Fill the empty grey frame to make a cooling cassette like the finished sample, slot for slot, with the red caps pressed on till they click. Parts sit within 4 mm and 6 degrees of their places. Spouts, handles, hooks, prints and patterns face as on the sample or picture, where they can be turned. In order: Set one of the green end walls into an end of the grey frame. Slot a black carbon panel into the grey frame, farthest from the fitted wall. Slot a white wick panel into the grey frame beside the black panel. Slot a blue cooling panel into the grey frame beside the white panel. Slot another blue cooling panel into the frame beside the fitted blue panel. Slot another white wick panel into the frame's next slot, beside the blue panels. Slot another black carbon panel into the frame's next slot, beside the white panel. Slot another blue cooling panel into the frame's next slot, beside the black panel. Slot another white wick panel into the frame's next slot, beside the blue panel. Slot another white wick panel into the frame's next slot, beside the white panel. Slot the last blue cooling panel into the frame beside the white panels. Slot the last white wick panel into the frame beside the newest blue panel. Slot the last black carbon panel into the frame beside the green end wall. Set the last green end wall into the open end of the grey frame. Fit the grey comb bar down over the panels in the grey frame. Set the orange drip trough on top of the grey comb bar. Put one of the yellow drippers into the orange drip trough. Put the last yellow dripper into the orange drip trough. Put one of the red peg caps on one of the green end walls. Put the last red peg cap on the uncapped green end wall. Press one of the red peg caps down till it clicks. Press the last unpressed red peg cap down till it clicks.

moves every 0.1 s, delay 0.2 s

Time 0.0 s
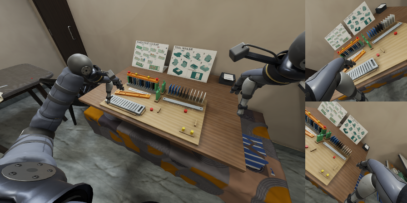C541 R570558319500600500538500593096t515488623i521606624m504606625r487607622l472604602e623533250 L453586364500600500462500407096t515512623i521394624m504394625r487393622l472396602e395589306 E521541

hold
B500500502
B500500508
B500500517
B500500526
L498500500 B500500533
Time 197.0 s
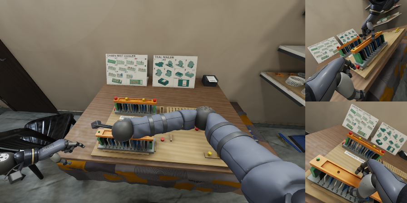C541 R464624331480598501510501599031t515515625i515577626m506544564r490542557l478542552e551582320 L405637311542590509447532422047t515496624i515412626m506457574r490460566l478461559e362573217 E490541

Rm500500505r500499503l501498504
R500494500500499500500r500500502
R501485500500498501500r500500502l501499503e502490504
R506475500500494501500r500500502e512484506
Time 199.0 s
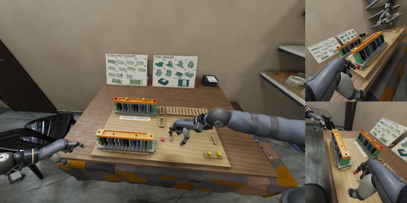C541 R531622321476593474435504576033t515513625i515580626m506543575r490540566l479539560e627563279 L405637311542590509447532422047t515496624i515412626m506457574r490460566l478461559e362572218 E490541

R550510494498485503500
R550510494498484503500
R550511493499484503500
R547515493498484503500
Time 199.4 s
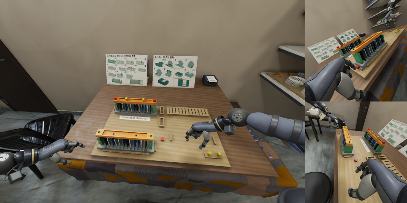C541 R553626318478592467420503560033t515513625i515580626m506543575r490540566l479539560e633557265 L405637311542590509447532422047t515496624i515412626m506457574r490460566l478461559e362572218 E490541

R542520494498484502500
R529523497499486502500
R514523499499490501500
R504516500499494500500
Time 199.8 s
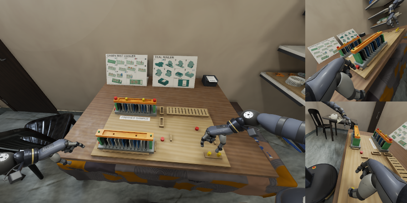C541 R573633315483590461409501541033t515513625i515580626m506543575r490540566l479539560e633556262 L405637311542590509447532422047t515496624i515412626m506457574r490460566l478461559e362572218 E490541

R501507499
hold
hold
Rt500501500i500499500
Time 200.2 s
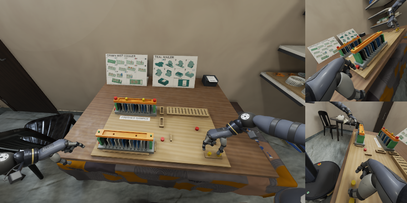C541 R575639314485590459406500534033t515513625i515580626m506543575r490540566l479539560e632559265 L405637311542590509447532422047t515496624i515412626m506457574r490460566l478461559e362572217 E490541

R500502501t500505500i500495500
R500505501501500500500
R500507500t500505500i500494500
R500506500t500504500i500495500
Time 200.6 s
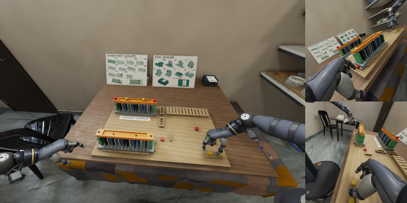C541 R575639314485590459406500534031t515515625i515579626m506543575r490540566l479539560e632559265 L405637311542590509447532422047t515496624i515412626m506457574r490460566l478461559e362572217 E490541

R499506500t500504500
R499506500t501504499i501494499m500500499r500500499
R500507500t500502500i500499500m500501500r499500500
R500507500r499500500
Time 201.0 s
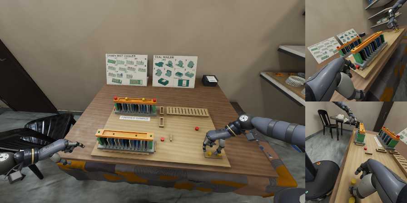C541 R575642315485590460406500534022t515521625i515572626m506543574r490540566l479539560e632560266 L405637311542590509447532422047t515496624i515412626m506457574r490460566l478461559e362572218 E490541

R500506500r500500501
R500505500r501500500
R500503500
R500501500
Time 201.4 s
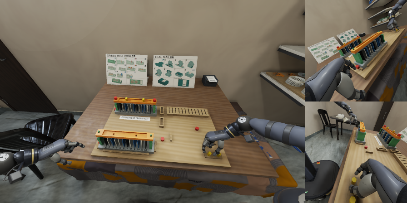C541 R575645315485590460406500534021t515522625i515571626m506544574r490540566l479539560e632561267 L405637311542590509447532422047t515496624i515412626m506457574r490460566l478461559e362572217 E490541

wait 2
Rt500509500i500490500
Rt500513500i501487500
Rt500513500i501487500
Rt500505500
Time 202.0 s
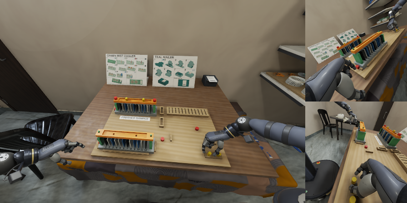C541 R575646315485590460406500534018t515524625i515570626m506544574r490540566l479539560e631561268 L405637311542590509447532422047t515496624i515412626m506457574r490460566l478461559e362572217 E490541

Rt500502499i500495499
Rt501509497i502490496m500499498r500500498l500501498
Rt502515495i503485494m500500497r500500497l501500497
Rt502518494i503484494m500500497l501500497
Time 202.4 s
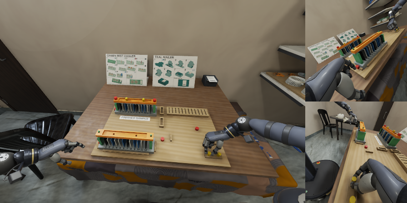C541 R575645315485590460406500534005t515532625i516560627m506544574r490540566l479539560e631561268 L405637311542590509447532422047t515496624i515412626m506457574r490460566l478461559e362572218 E490541

Ri502484494m500500497r500500497l501500497
Rt502517494m500500497r500500497
Rm500500497l500500498
Rm500500497r500500497l500500498
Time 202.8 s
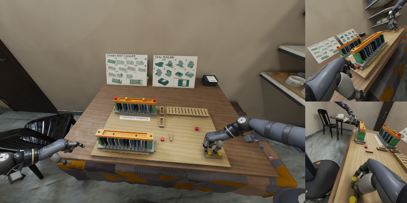C541 R575646315485590460406500534003t515533624i516558626m507544572r491540563l479539557e631561267 L405637311542590509447532422047t515496624i515412626m506457574r490460566l478461559e362572217 E490541

hold
R500495499m500500497r499500497l500501498
R500486499
R492475501m500500497r500501498l500501498
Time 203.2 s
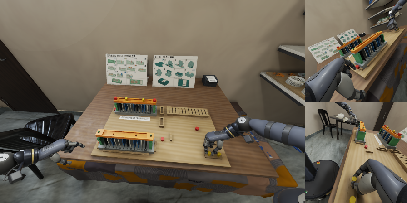C541 R575646315485590460406500534003t515533624i516558626m507544568r491540559l479539554e631561267 L405637311542590509447532422047t515496624i515412626m506457574r490460566l478461559e362572217 E490541

R478468504
R463469505m500501497l500501499
R453476506r499501499e495503516
R447482507e491505524
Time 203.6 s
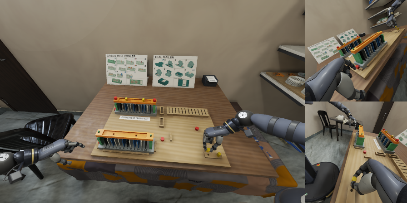C541 R569634316485590460406500534003t515533624i516558626m507544564r491541557l479541551e632559266 L405637311542590509447532422047t515496624i515412626m506457574r490460566l478461559e362572218 E490541

R446483508
R446483507r500502499l500501500
R447483506500500501500
R447483507
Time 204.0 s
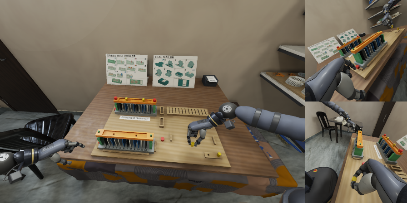C541 R549627318486590460406500534003t515533624i516558626m507545563r490541556l478541551e629561275 L405637311542590509447532422047t515496624i515412626m506457574r490460566l478461559e362572217 E490541

R447484507
R446484507e472504537
R446483507e469501537
R447483507e466499536
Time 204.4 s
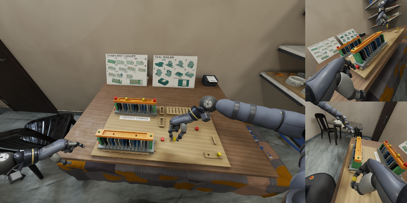C541 R523619322485590459406500534003t515533624i516558626m507545562r490543556l478542551e620565289 L405637311542590509447532422047t515496624i515412626m506457574r490460566l478461559e362572217 E490541

R447483506e464497534
R447483506
R447484507
R447484507
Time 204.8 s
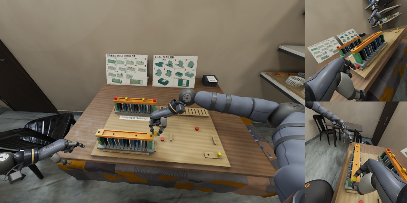C541 R500612325485590459406500534003t515533624i516558626m507545562r490543556l478542551e606565305 L405637311542590509447532422047t515496624i515412626m506457574r490460566l478461559e362572217 E490541

R447483507
R447483507e451490522
R447483507e452489518
R447488506e451492514
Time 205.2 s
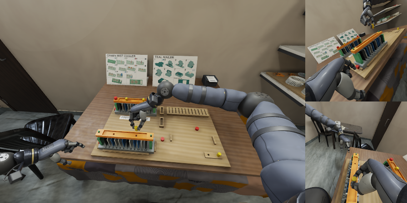C541 R478605329485590459406500534003t515533624i516558626m507545562r490543556l478542551e587563317 L405637311542590509447532422047t515496624i515412626m506457574r490460566l478461559e362572217 E490541

R447498506e449499510
R455514506e456507505
R469534504e468516501
R485541503
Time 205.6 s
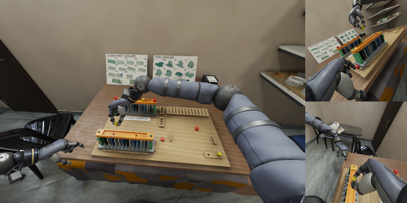C541 R455602332485590459406500534003t515533624i516558626m507545562r490543556l478542551e565560324 L405637311542590509447532422047t515496624i515412626m506457574r490460566l478461559e362572218 E490541

R496535501
R501521501
R501509499500500500500
hold
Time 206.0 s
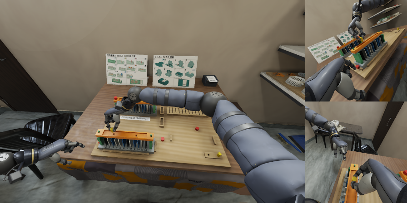C541 R449615333485590459406500534003t515533624i516558626m507545562r490543556l478542551e556568324 L405637311542590509447532422047t515496624i515412626m506457574r490460566l478461559e362572217 E490541

hold
hold
R500500501
R500502500
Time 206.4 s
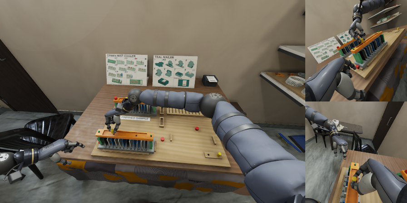C541 R449618333485590459406500534003t515533624i516558626m507545562r490543556l478542551e556569324 L405637311542590509447532422047t515496624i515412626m506457574r490460566l478461559e362572217 E490541

R499504499
R500505499
R500506500
R501506500
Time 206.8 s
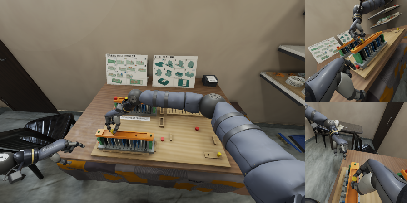C541 R448619333485590459406500534003t515533624i516558626m507545562r490543556l478542551e555570324 L405637311542590509447532422047t515496624i515412626m506457574r490460566l478461559e362572217 E490541

R500505500
hold
hold
hold
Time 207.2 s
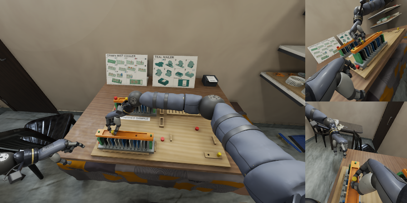C541 R448621333485590459406500534003t515533624i516558626m507545562r490543556l478542551e555571324 L405637311542590509447532422047t515496624i515412626m506457574r490460566l478461559e362572217 E490541

hold
hold
hold
Rt501513496i502488496
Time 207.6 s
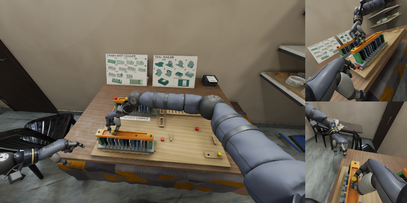C541 R448621333485590459406500534003t515533624i516558626m507545562r490543556l478542551e555571324 L405637311542590509447532422047t515496624i515412626m506457574r490460566l478461559e362572217 E490541

Rt501504499i501496499
R501499500t500499500i500501500
Rt500498500i500502500
Rt500497500i499503500
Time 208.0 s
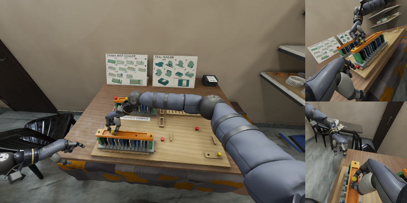C541 R448621333485590459406500534005t515533624i516559626m507545562r490543556l478542551e555571324 L405637311542590509447532422047t515496624i515412626m506457574r490460566l478461559e362572217 E490541

Rt500496500i499504500
Rt500490500i499511500m500499505r500498504l501498503
Rt500493500m500499504r500499504l500499503
Rm500499508r500498507l500499504
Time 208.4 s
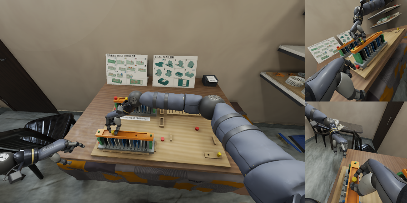C541 R449621333485590459406500534011t515529624i515563626m507545563r490543556l478542551e555571324 L405637311542590509447532422047t515496624i515412626m506457574r490460566l478461559e362572217 E490541

Rm500500504l500499502
Rm499500506r500500504l501498504
Rm499499503r500500502
R500498500m500499503r500500502l501499503
